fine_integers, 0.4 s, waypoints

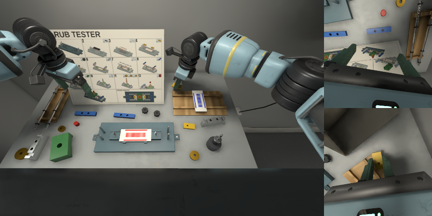R 620 -72 49, 9 18 -98, 93 -38 1, 23. L 519 328 120, 0 0 -100, 36 93 0, 110. Base. Head 0 56. Camera 169 0 514, 56 0 -83, 0 -100 0
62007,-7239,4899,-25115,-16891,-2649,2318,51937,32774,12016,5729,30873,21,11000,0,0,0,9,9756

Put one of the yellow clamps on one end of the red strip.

46985,-1780,7859,-22640,-19801,-2363,1524,51946,32761,12027,5729,30871,30,11000,-6,11,0,-4,9753
